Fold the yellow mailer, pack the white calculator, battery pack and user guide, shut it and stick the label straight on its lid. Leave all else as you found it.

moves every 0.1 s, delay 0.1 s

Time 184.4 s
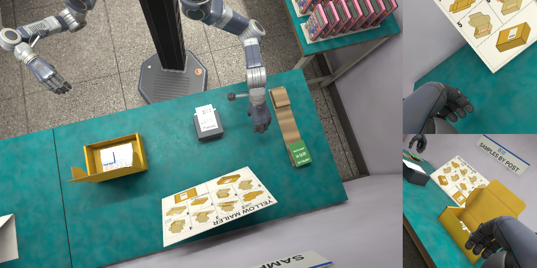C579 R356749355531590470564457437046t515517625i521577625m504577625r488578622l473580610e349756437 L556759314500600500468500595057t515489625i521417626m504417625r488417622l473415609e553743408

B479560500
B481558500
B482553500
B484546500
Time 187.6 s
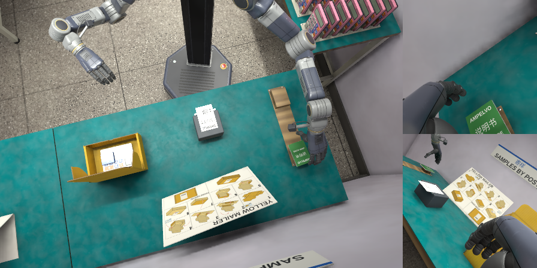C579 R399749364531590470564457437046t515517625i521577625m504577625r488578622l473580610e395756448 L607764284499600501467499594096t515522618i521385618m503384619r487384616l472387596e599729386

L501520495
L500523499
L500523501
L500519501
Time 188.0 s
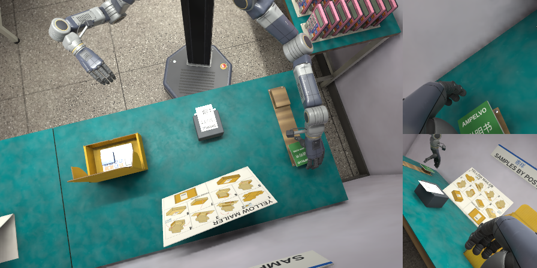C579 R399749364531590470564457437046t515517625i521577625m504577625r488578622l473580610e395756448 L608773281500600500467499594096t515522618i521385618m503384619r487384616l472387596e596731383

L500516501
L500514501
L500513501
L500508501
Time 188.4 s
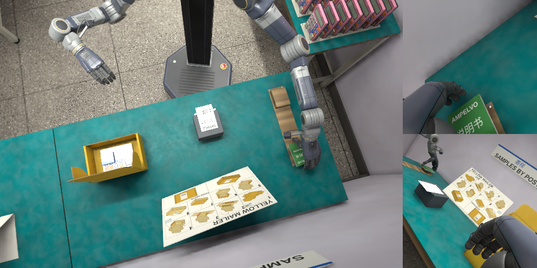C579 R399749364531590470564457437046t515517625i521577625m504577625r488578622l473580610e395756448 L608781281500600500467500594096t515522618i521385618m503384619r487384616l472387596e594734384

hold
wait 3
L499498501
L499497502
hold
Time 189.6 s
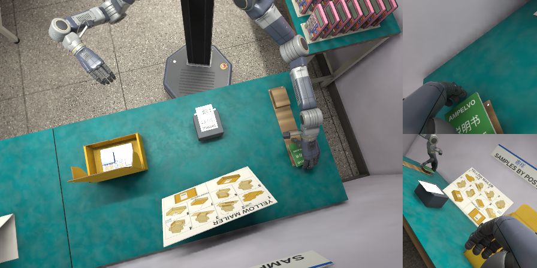C579 R399749364531590470564457437046t515517625i521577625m504577625r488578622l473580610e395756448 L608781281500600500467500594096t515518620i521389621m504388622r487388619l472391599e594735384

Lt500498500i500501500m499500500r500505501l500504502
Lt500494502i500503501m500499500r500502501l500502501
Lt500488503i500505502m500501500r500503501
Lt500484504i500506502
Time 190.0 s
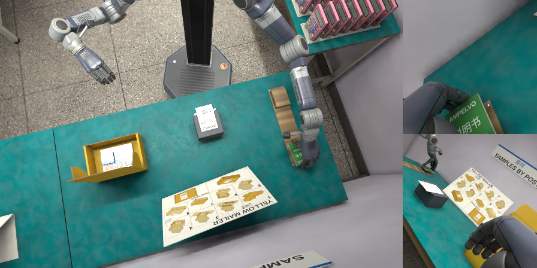C579 R399749364531590470564457437046t515517625i521577625m504577625r488578622l473580610e395756448 L608781281500600500467500594096t515514622i521395624m504392624r487395621l472398603e594735384

Lm500503500r500502500
L500493500t500485503i500509502m500504501l500501501
L501481500i500509503r500503501e505491498
L496471504500501499500r500504501e508490502
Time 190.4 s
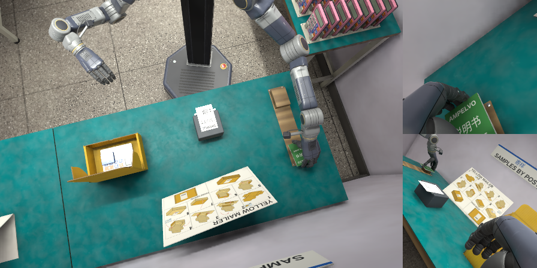C579 R399749364531590470564457436046t515517625i521577625m504577625r488578622l473580610e395756448 L608778281500600500467500594096t515511623i521395624m504395625r487395621l472399604e595733384

L487467513500503499500e509494509
L477469522500506500500e509501516
L469477531500509500500e508507522
L464484537501510500500
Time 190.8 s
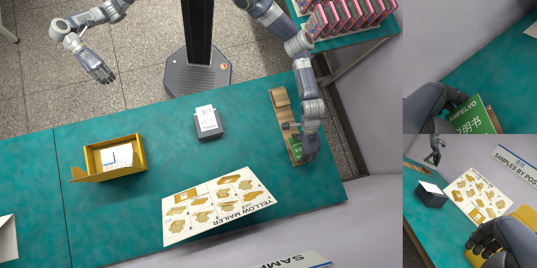C579 R399749364531590470564457436046t515517625i521577625m504577625r488578622l473580610e395756448 L601766288501600500473500596096t515512623i521395624m504395625r487395621l472400604e598732388

L463488539501510501500
L462491539501511501500t499485504
L461492539502511500500e500511521
L459494537502511500500e499509518
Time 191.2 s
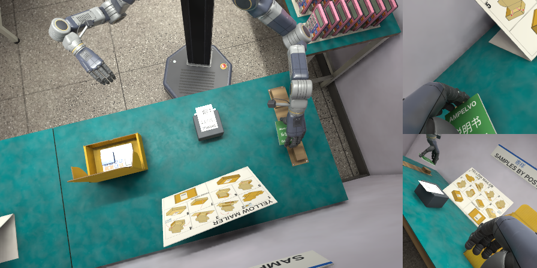C579 R399749364531590470564457437046t515517625i521577625m504577625r488578622l473580610e395756448 L583761306501600501490500600096t515512623i521395625m504395625r487395621l472400605e599739402

L456496535501511501500e497509515
L453497530501511501500
L451498524501512500500
L448499520501512500500
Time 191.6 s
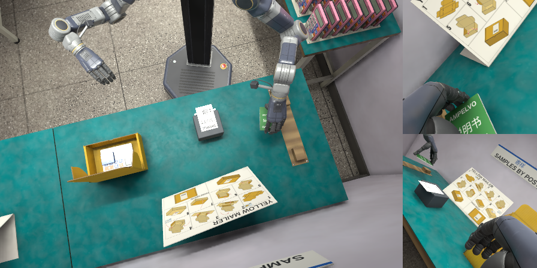C579 R399749364531590470564457437046t515517625i521577625m504577625r488578622l473580610e395756448 L566759318501600501505499600096t515512623i521395625m504395625r487395621l472400605e598742406

L447500518502511500500e494503488
L447500515501510501500e494500483
L447500514501510501500
L447500512501510500500
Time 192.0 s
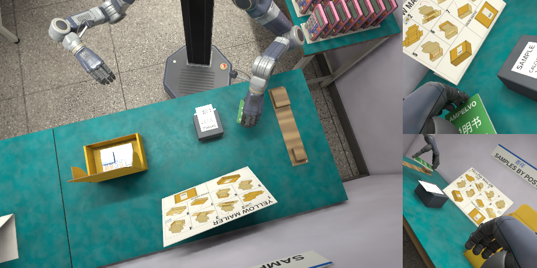C579 R398749364531590470564457437046t515517625i521577625m504577625r488578622l473580610e395756448 L542760325501600502521497598096t515512623i521395625m504395625r487395621l472400605e595744401

L447500510501509500500
L447500508501509501500e484497467
L446500507500508501500e481495464
L446499505500508500500e476494462
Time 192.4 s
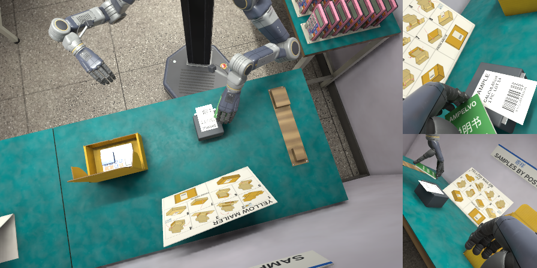C579 R398749364531590470564457436046t515517625i521577625m504577625r488578622l473580610e395756448 L516760330502600503536496593096t515512623i521395625m504395625r487395621l472400605e587743384

L446499503500508500500e471493463
L447500501500508500500e468492465
L447500500500507501500e466492467
L446500497500507501500e463490469
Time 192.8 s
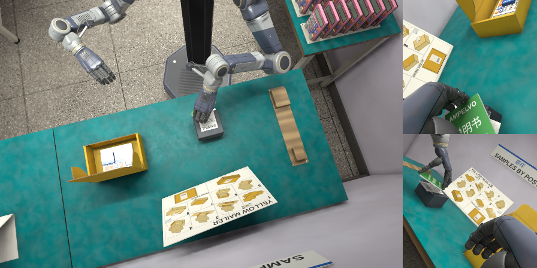C579 R398749364531590470564457436046t515517625i521577625m504577625r488578622l473580610e395756448 L495760330503600504545495589096t515512623i521395625m504395625r487395621l472400605e577741372

L446500495500507501500e461488472
L447500494500507501500t499485504i500507502r501504501
L448500492500506501500
L460500493500504500500
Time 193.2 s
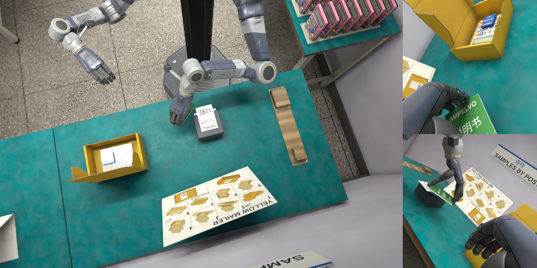C579 R398749364531590470564457436046t515517625i521577625m504577625r488578622l473580610e395756448 L471760328503600504554495584096t515512623i521395625m504395625r488396621l472400605e559736360

L481499497
hold
hold
hold
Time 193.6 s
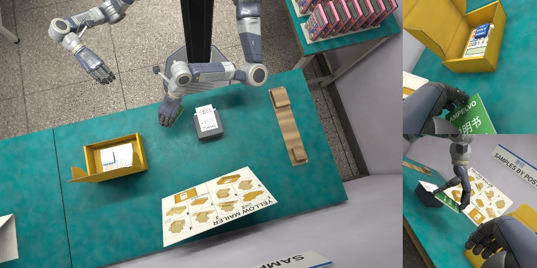C579 R398749364531590470564457437046t515517625i521577625m504577625r488578622l473580610e395756448 L463760326503600504556495583096t514512623i521395624m504395625r488395621l472400605e550733356

hold
L501500500
L502501500
hold
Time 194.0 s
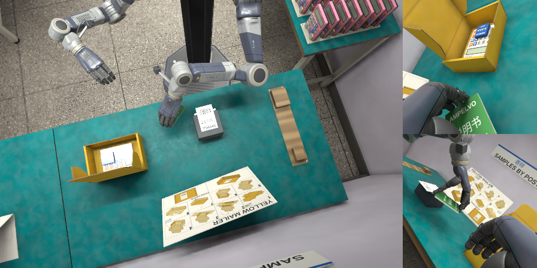C579 R398749364531590470564457437046t515517625i521577625m504577625r488578622l473580610e395756448 L463760326503600504556495583096t514512623i521395624m504395625r488395621l472400605e550733356

hold
hold
hold
B500495504
B501488510
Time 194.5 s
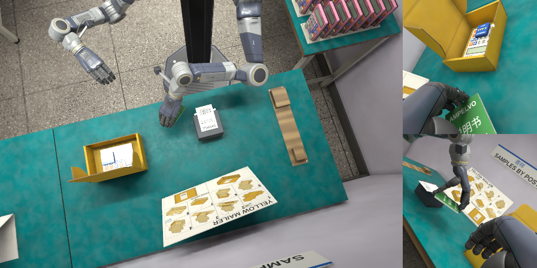C579 R398749364531590470564457437046t515517625i521577625m504577625r488578622l473580610e395756448 L463761326503600504556495583096t514512623i521395624m504395625r488395621l472400605e551734356

B501479517
B502470524
B503462530
B504456536
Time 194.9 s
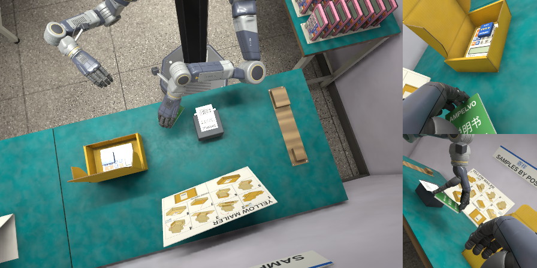C579 R395749360532590472567457440046t515517625i521577625m504577625r488578622l473580610e387756443 L462761325503600504552495585096t514512623i521395624m504395625r488395621l472400605e547734360

B504450541
B505445545
B505441548
B506438551
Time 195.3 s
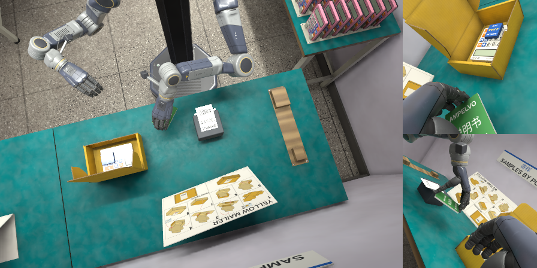C579 R382749347536590477575457450046t515517625i521577625m504577625r488578622l473580610e360756426 L453761322502600505540495592096t514512623i521395624m504395625r488395621l472400605e531734369

B506436552
B506435552
B506436552
L501499501 B506438551
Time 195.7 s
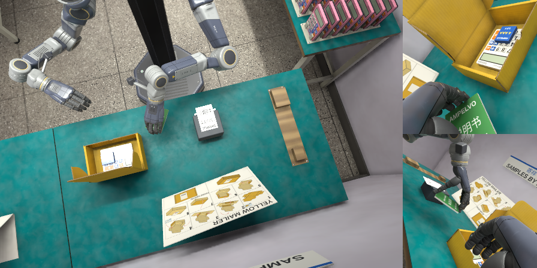C579 R371749331539590483582457462046t515517625i521577625m504577625r488578622l473580610e337756405 L445761317502600505524495597096t514512623i521395624m504395625r488395621l472400605e515734376

B506442548
B505446544
B504451540
B503457535
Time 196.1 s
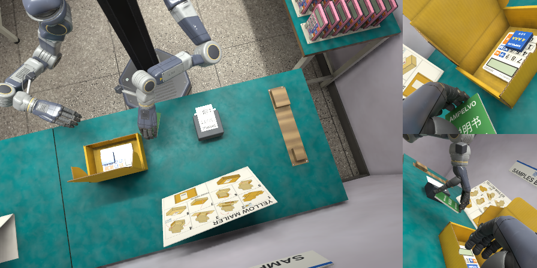C579 R364749316541590488586457473046t515517625i521577625m504577625r488578622l473580610e323756389 L439761312501600505512495599096t514512623i521395624m504395625r488395621l472400605e503734380

B503464530
B502472523
B501480516
B501489509
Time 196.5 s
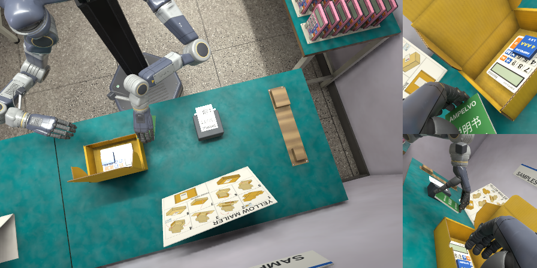C579 R360749305542590492588457481046t515517625i521577625m504577625r488578622l473580610e313756374 L436761308501600505503495600096t514512623i521395624m504395625r488395621l472400605e493734381

hold
hold
hold
Lt500486503i500506502r499504501
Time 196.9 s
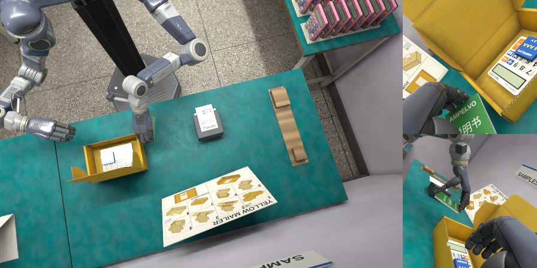C579 R360749304542590492589457483046t515517625i521577625m504577625r488578622l473580610e311756371 L435761308500600505501495600096t514512623i521395624m504395625r488395621l472400605e491734382

hold
hold
hold
hold
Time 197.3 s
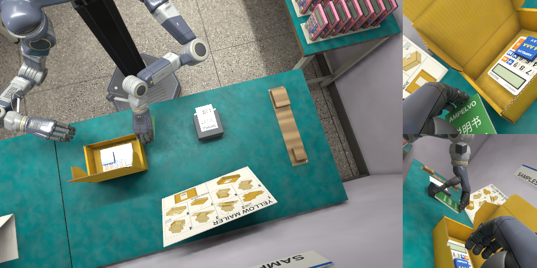C579 R360749303542590492589457483046t515517625i521577625m504577625r488578622l473580610e311756372 L435761308500600505501495600096t515512623i521395624m504395625r487395621l472400605e491734381

L481499492499494500500
L461500481497488500500
L454501474497487500500
L457502471497488500500e458486469
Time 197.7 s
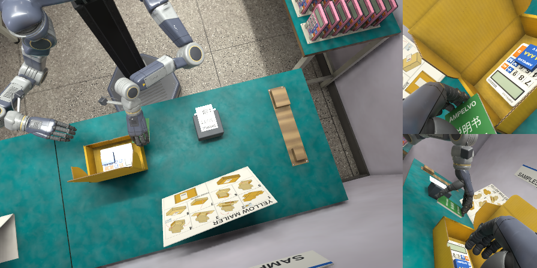C579 R360749304542590492589457483046t515517625i521577625m504577625r488578622l473580610e311756371 L427761304500600504492496600096t515512623i521395624m504395625r487395621l472400605e484733375

L462504468497490500500e457484472
L467506465498493500500e457485478
L477514467499496500500e463490485
L486522472e473495492
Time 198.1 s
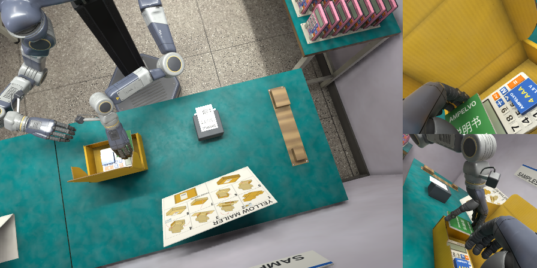C579 R360749304542590492589457483046t515517625i521577625m504577625r488578622l473580610e311756371 L410763289500600501477499597096t515512623i521395624m504395625r487395621l472400605e465726363

L495530483t498486503r501504501
L500533494
L502528500
L502518501
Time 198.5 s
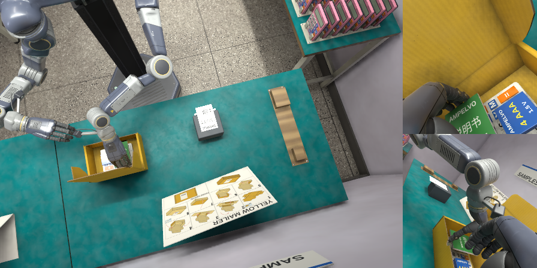C579 R360749303542590492589457483046t515517625i521577625m504577625r488578622l473580610e311756371 L406777280500600501476499597096t514512623i521395624m504395625r487395621l472400605e456728362

L501513501
L501512501
L500507501
L501503502
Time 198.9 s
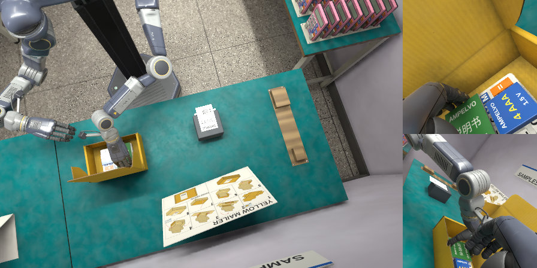C579 R360749304542590492589457483046t515517625i521577625m504577625r488578622l473580610e311756371 L406782280500600500476500597096t514512623i521395624m504395625r487395621l472400605e456730363

L501502503500500500500
hold
L500499501500500500500
hold
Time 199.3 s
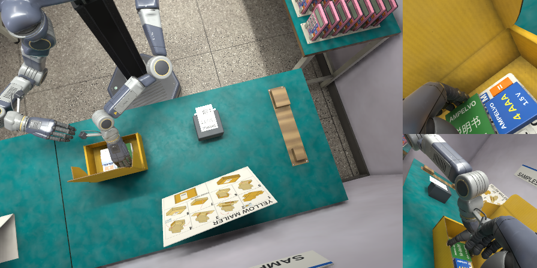C579 R360749304542590492589457483046t515517625i521577625m504577625r488578622l473580610e311756371 L406782280500600499476501597096t514512623i521395624m504395625r487395621l472400605e456730363

hold
Lt501486503
Lt501488503i500505502r500504501
L501500502t500495502i500502501m500501501r500502500
L501501502t499500500i500499500m500499500r500499500
Lt499501499i500498499m500498499r500498500l500498499
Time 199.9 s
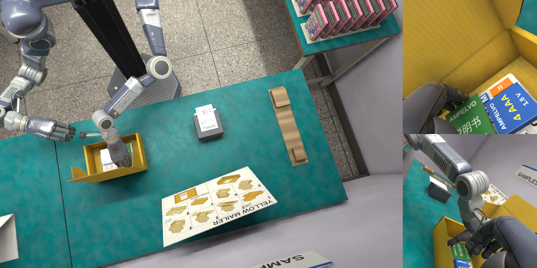C579 R360749304542590492589457483046t515517625i521577625m504577625r488578622l473580610e311756371 L406782280500600499476501597096t515512623i521395624m504395625r487395621l472400605e456730363

L500501502501500500500t499502499i500497498m500497498r500496500l500497498
Lt500503499i500495498m500496498r500496499l500496498
Lt501505497i500491495m500495497r500496498l500495497
Lt501503498i501490494m500498499
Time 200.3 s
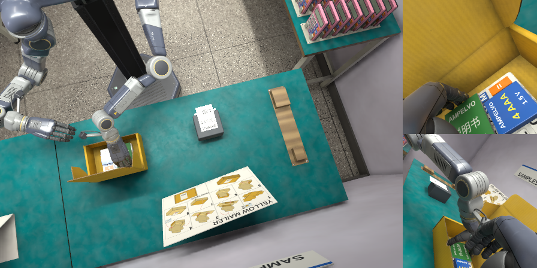C579 R360749304542590492589457483046t515517625i521577625m504577625r488578622l473580610e311756371 L406783280500600500476500597096t514515622i521392623m504391624r487391621l472399604e456730363

Lt501501499i500498498l500496497
Li500501500m500501501l500497498
Ll499497498
Lt500499500
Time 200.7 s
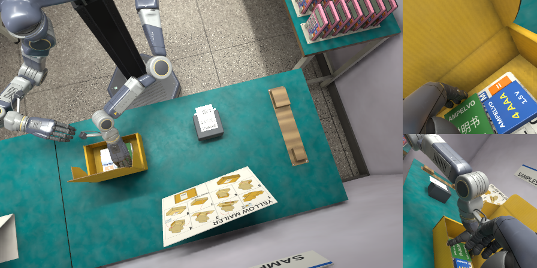C579 R360749304542590492589457483046t515517625i521577625m504577625r488578622l473580610e311756371 L406783280500600500476500597096t515518621i521391623m504389623r487389619l473394601e455730363

Lt500499500i501495497
Li501495497
Li500496498
hold
L501498502
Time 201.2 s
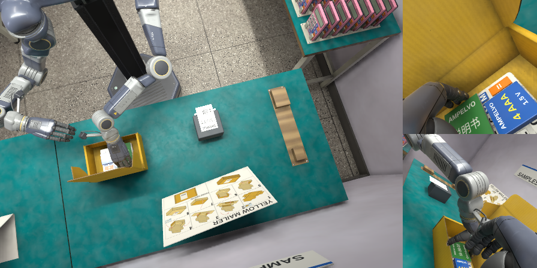C579 R360749304542590492589457483046t515517625i521577625m504577625r488578622l473580610e311756371 L406783280500600500476500597096t515516621i521392623m504389623r487389619l471391600e455730363

L501490502
L501480501
L500469501
L500464503
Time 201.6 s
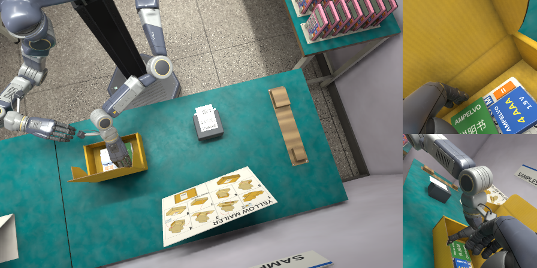C579 R360749304542590492589457483046t515517625i521577625m504577625r488578622l473580610e311756371 L406777280500600500476500597096t515516621i521393623m504389623r487389619l471391600e456729363

L500474503
L500489502
hold
hold
